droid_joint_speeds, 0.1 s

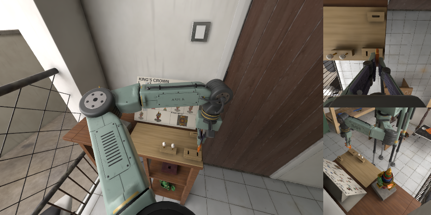R joints -43 106 76 124 -111 -92 -76, 576 -145 135, 0 0 -100, -13 -99 0, 4. Torso joints 604. Camera 242 7 567, 79 7 -61, 8 -100 0

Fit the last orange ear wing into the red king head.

[-0.42, 0.09, -0.33, -0.14, -0.24, -0.24, 0.51, 1.00, 0.006]
